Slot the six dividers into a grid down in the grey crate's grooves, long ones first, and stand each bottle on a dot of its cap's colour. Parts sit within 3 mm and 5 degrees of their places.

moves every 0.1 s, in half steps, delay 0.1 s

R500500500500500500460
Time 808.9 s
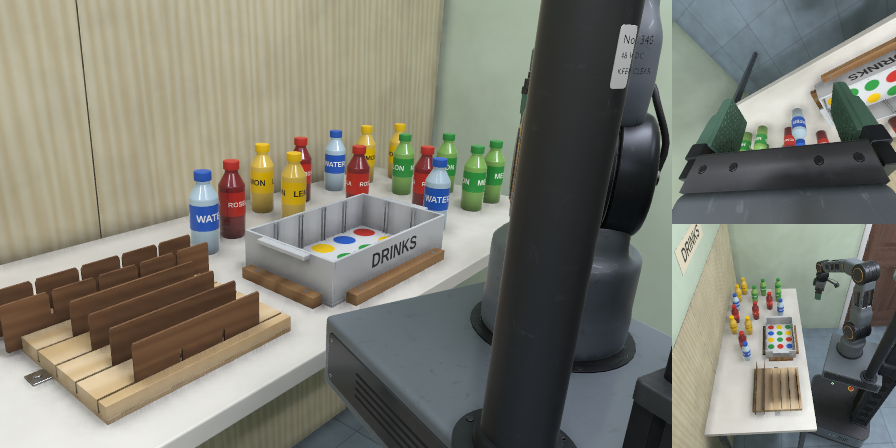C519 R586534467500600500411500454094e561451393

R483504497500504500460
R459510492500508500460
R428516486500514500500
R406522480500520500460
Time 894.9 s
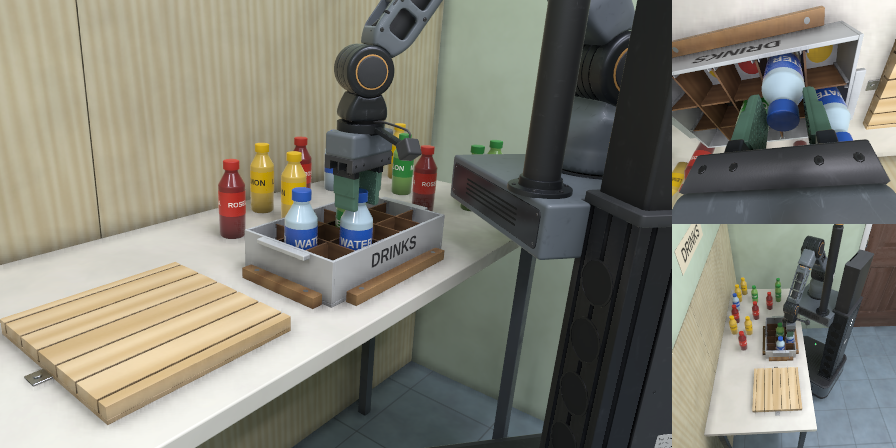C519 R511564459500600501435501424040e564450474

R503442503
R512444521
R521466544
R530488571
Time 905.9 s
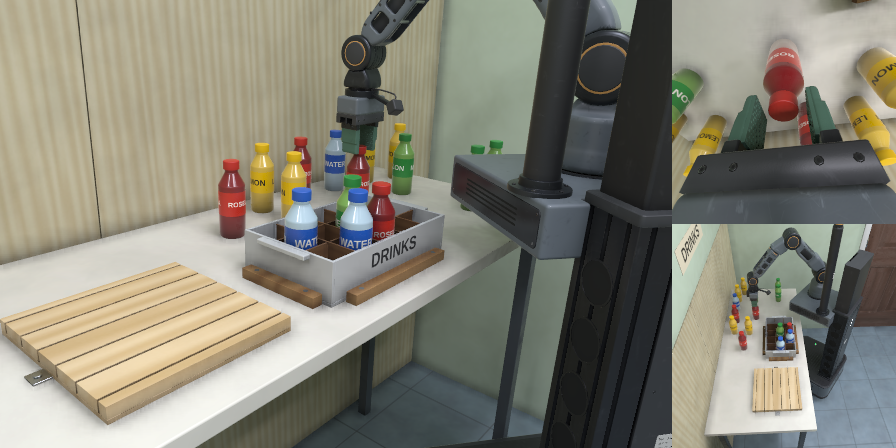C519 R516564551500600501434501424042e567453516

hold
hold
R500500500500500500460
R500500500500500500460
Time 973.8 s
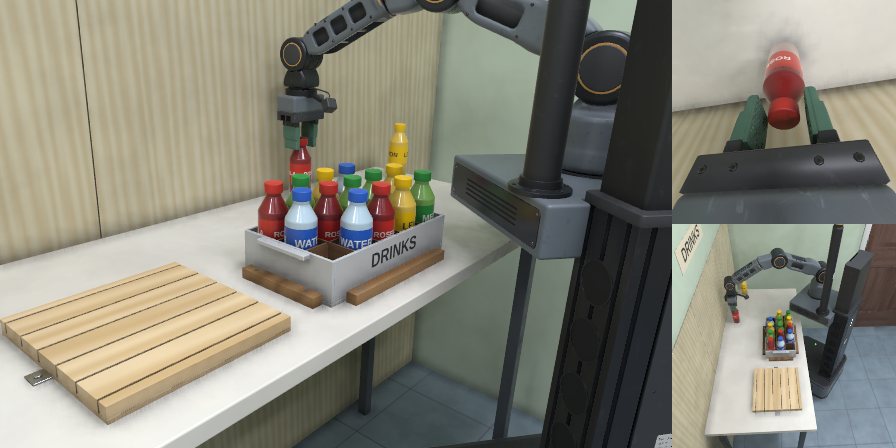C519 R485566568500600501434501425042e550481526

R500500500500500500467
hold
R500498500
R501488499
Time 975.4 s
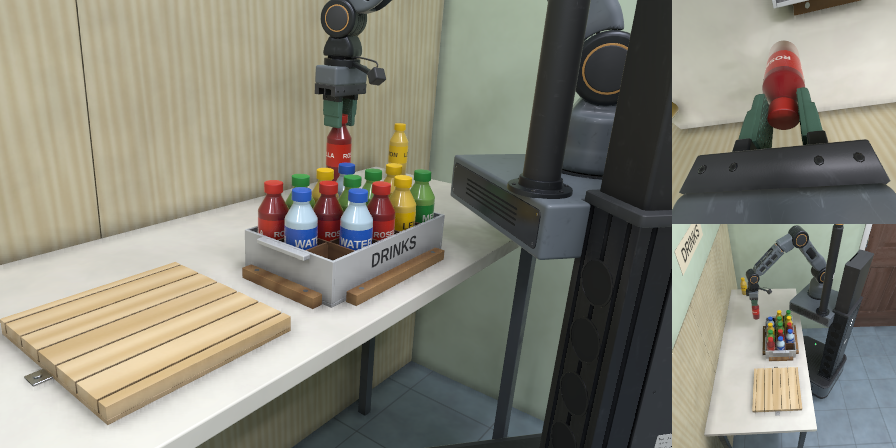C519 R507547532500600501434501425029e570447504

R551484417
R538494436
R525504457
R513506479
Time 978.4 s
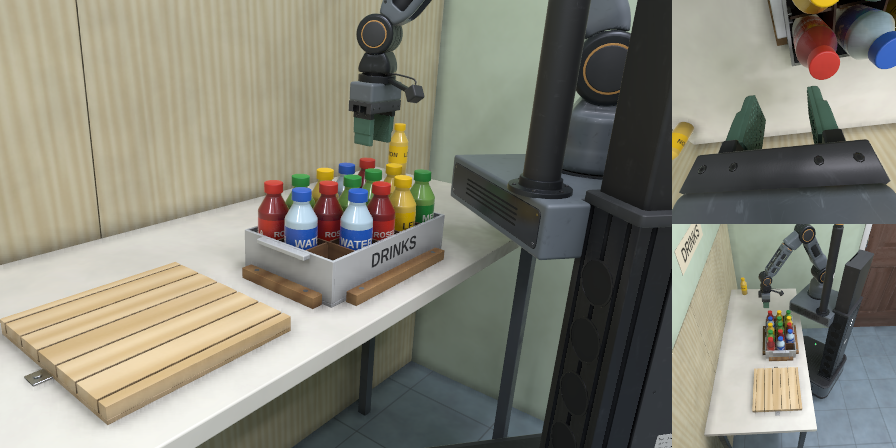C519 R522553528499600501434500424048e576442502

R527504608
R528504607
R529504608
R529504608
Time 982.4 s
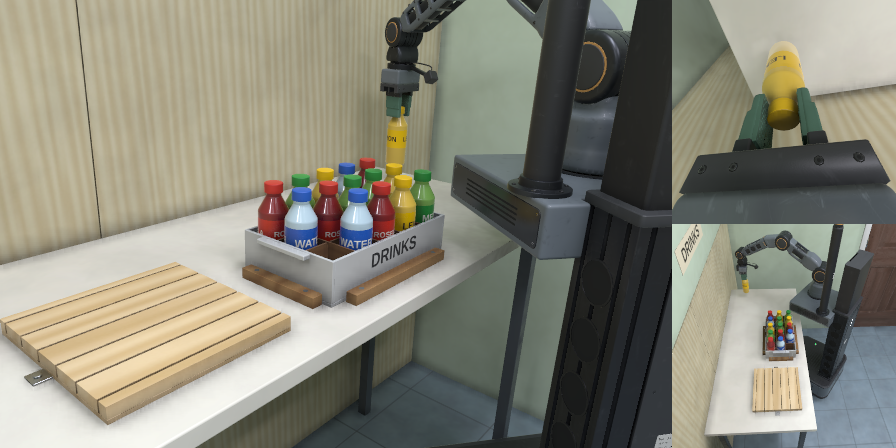C519 R543552612500600501434501425029e580467544

R472466396
R472466396
R472466396
R473466398
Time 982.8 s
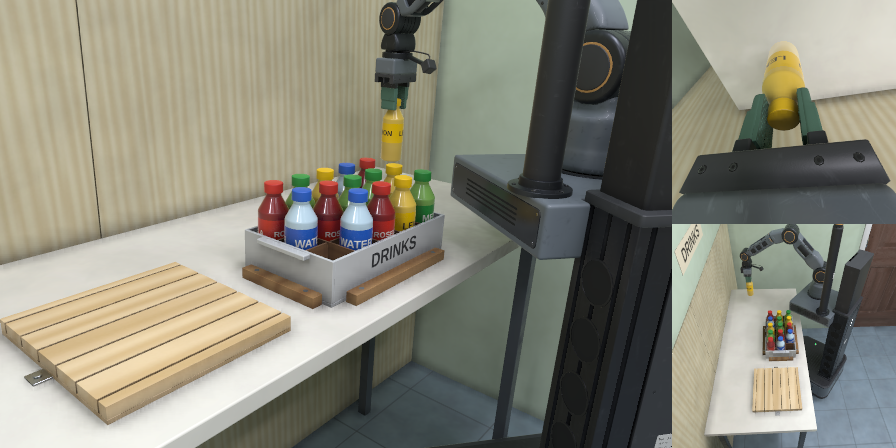C519 R538545590500600501434501425029e580453529

R472466396
R473466398
R472466396
R472466396
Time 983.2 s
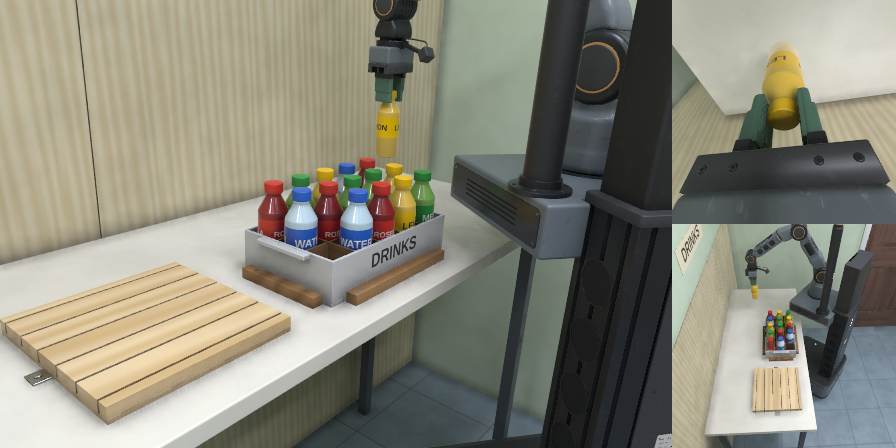C519 R532538568500600501434501425029e582444515

R472466396
R472466396
R473466398
R473468395
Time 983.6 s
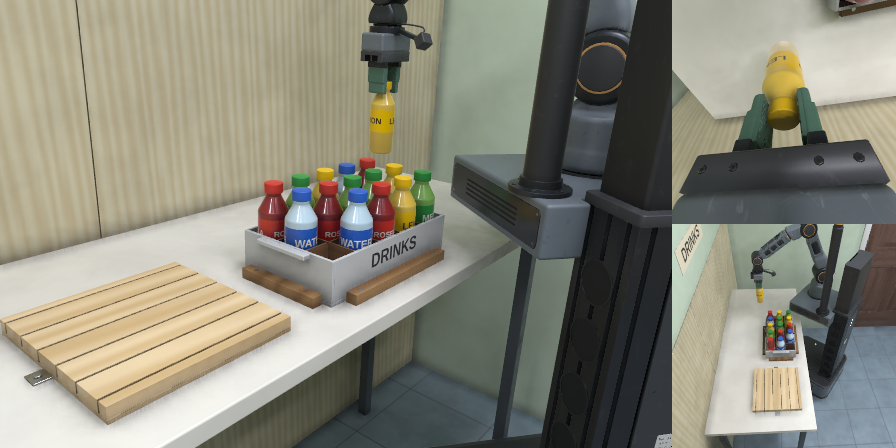C519 R526531546500600501434501425029e587438503

R473472395
R471478395
R469482393
R471486392
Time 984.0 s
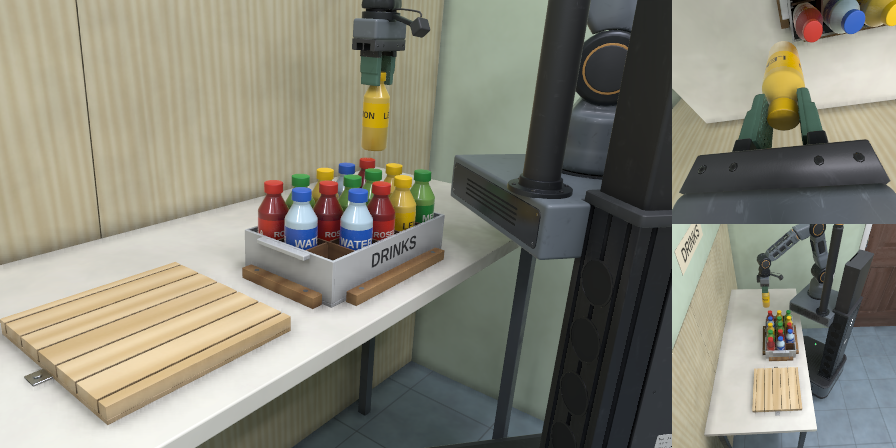C519 R521525524500600501434501425029e590436495

R471490392
R471494392
R471498392
R471498392
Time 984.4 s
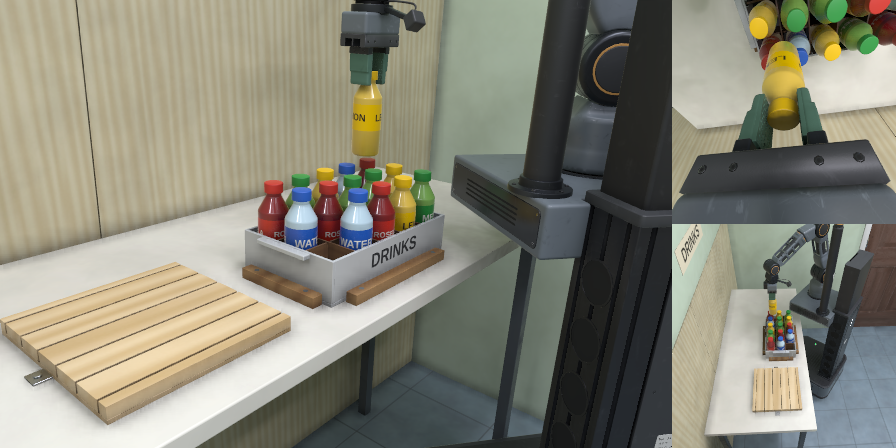C519 R515523501500600501434501425029e590436490

R471496392
R469496391
R469498391
R471498392
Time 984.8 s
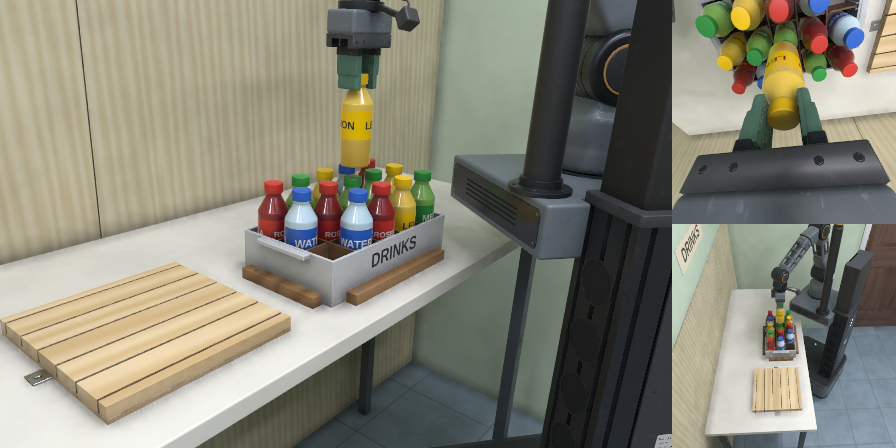C519 R509523478500600501434501425029e586437484

R471498392
R472500396
R477506416
R484510443
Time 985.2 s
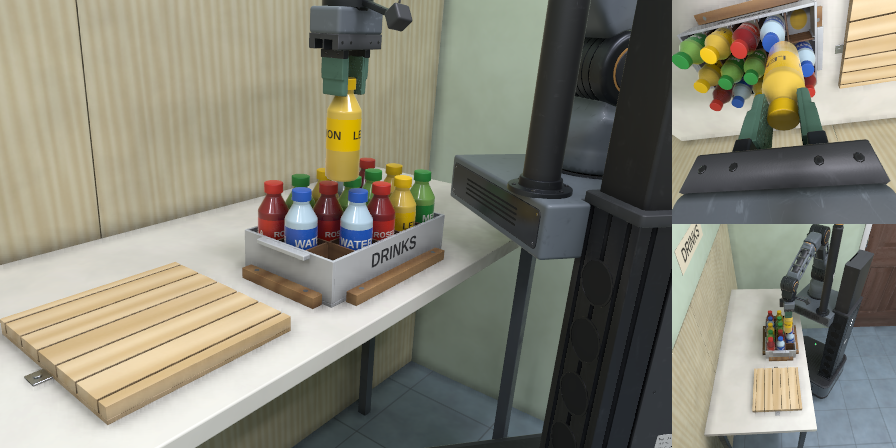C519 R503523456500600501434501425029e579440477

R491508473
R496502490
hold
hold
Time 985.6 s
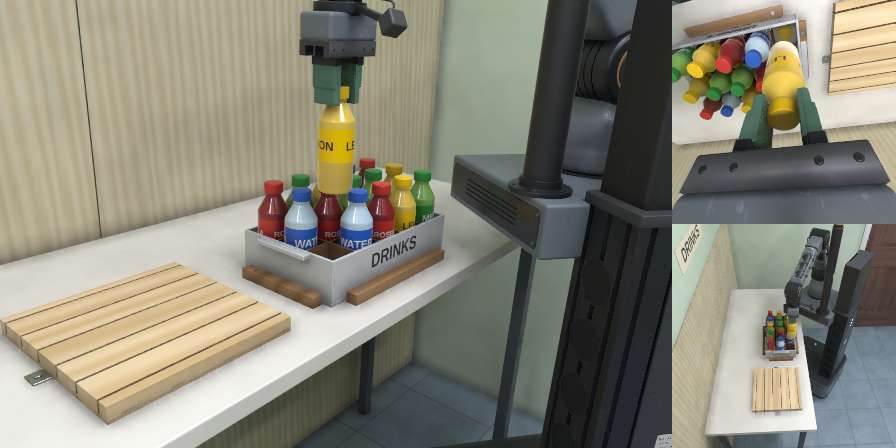C519 R501525448500600501434501425029e575442474

R499524501
R497554503
R499578501
R500586500
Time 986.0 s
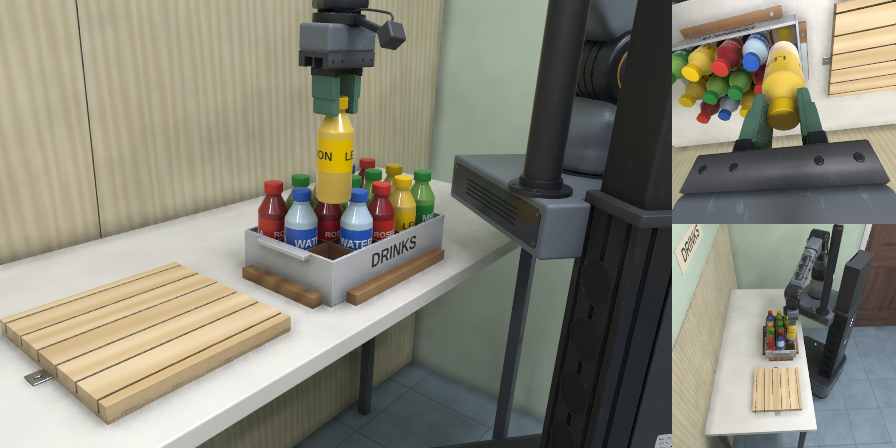C519 R501530448500600501434500425029e573444473

R501580501
R501564501
R500552500
R500554500
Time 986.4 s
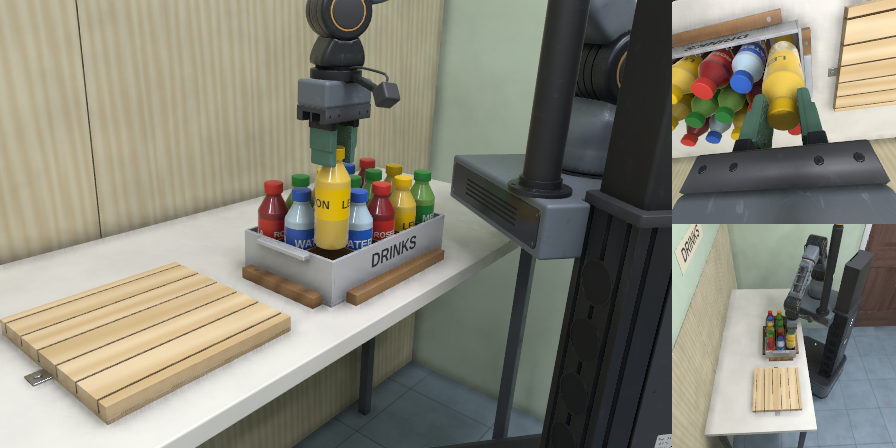C519 R501547448500600501434501424029e567448471

R500560500
R500564500
R501552501
R501534501500500500511
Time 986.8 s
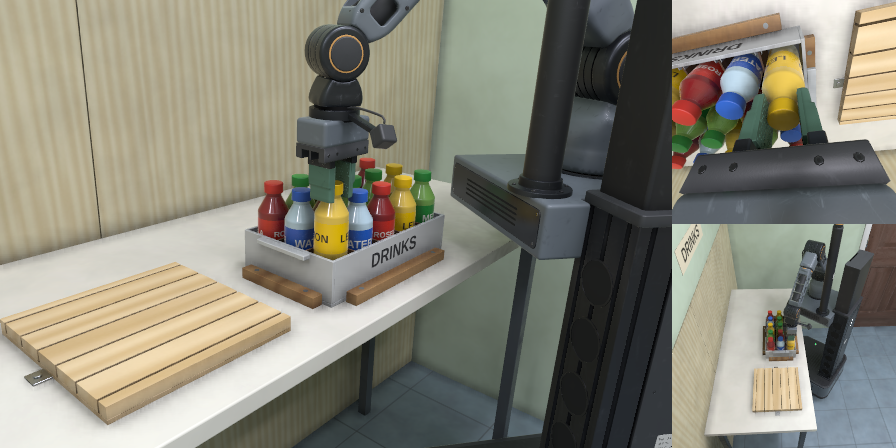C519 R501562448500600501434501424029e559455468

R503514500
R500502500
hold
hold
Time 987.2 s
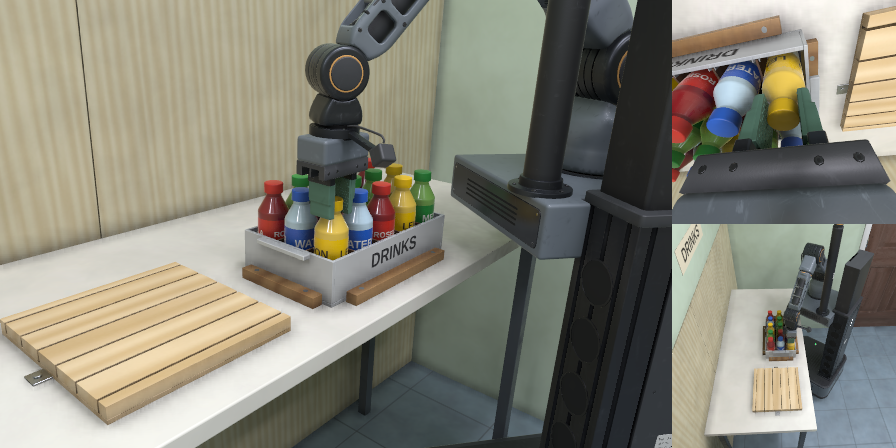C519 R501565448500600501434500424033e559455468

hold
hold
hold
R501478499
R501452499500500500540
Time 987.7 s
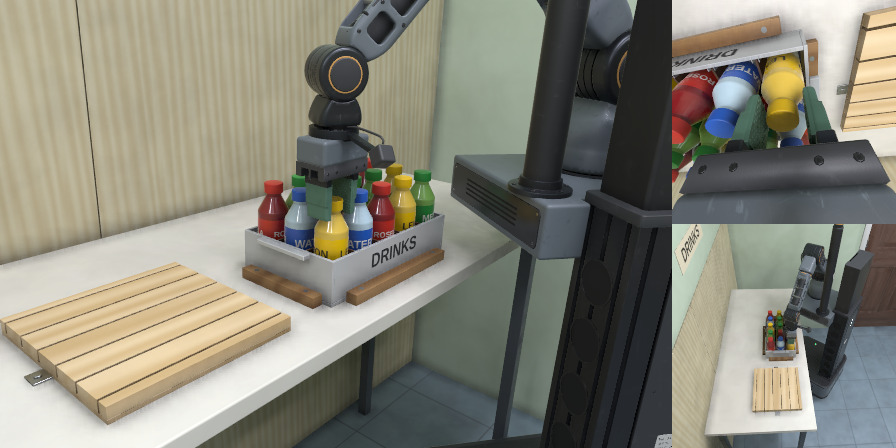C519 R501565448500600501435501424040e558456468

R500426500500500500540
R501412501500500500540
R508404503500500500540
R521406507499500499540
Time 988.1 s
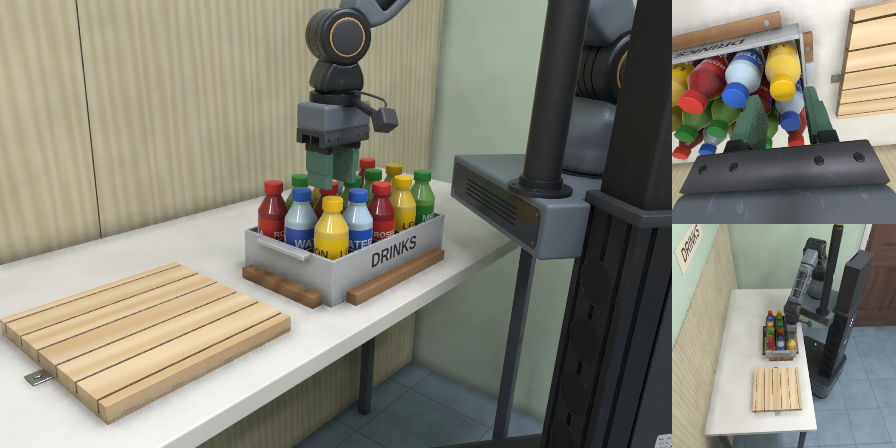C519 R501551448500600501434500424046e565450470

R542424515499500499539
R559444521500500500500
R559470521
R546488516
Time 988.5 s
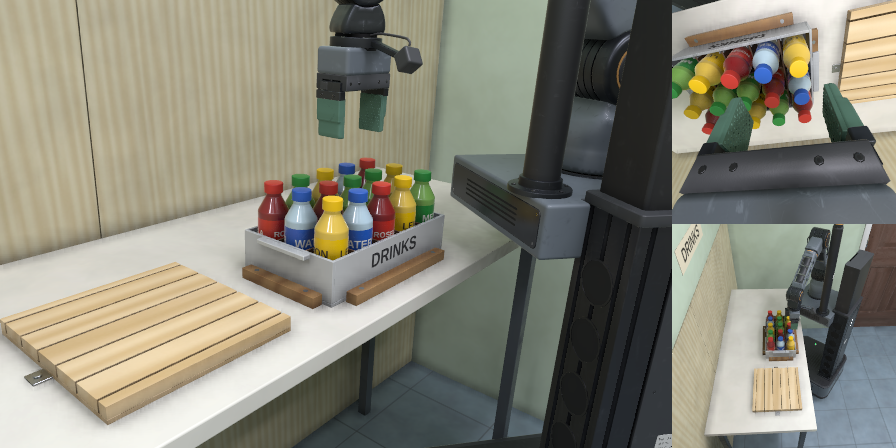C519 R509534451500600500435500424082e578441475

R522498509
R508500503
hold
hold
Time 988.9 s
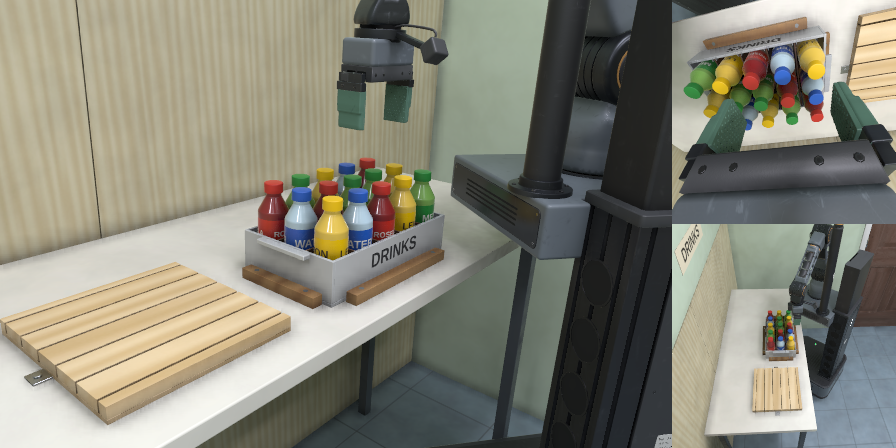C519 R515533453500600500435500424094e584438477

hold
hold
hold
hold
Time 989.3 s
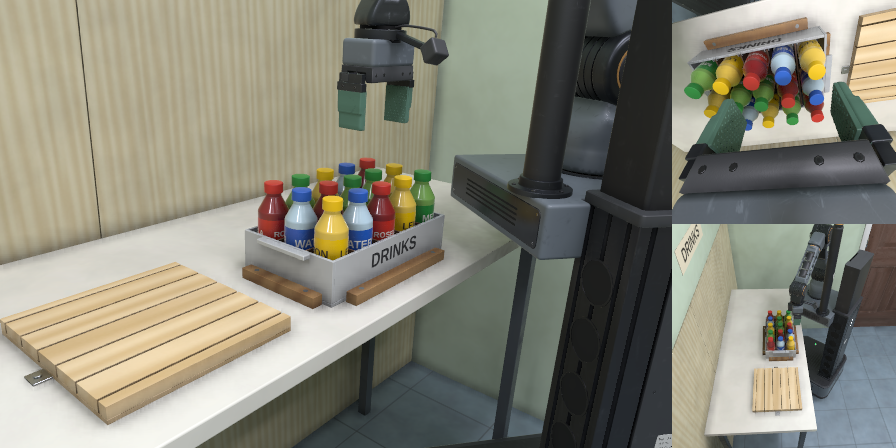C519 R515533453500600500435500424094e584438477

hold
hold
hold
hold
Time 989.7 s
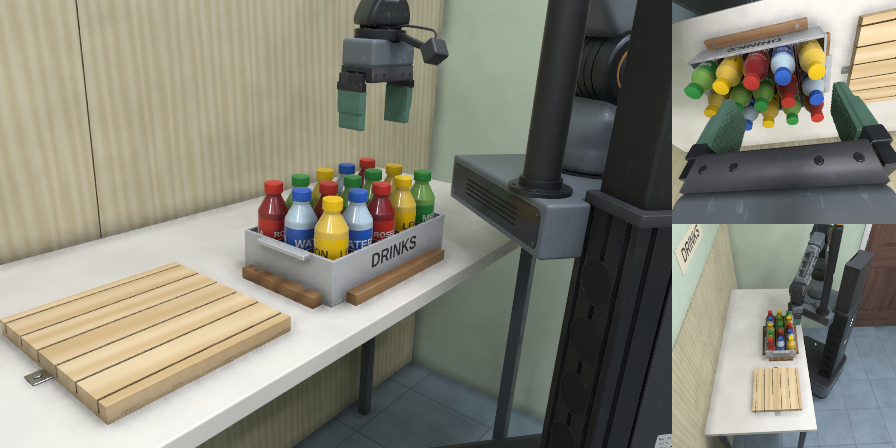C519 R515533453500600500435500424094e584438477

done
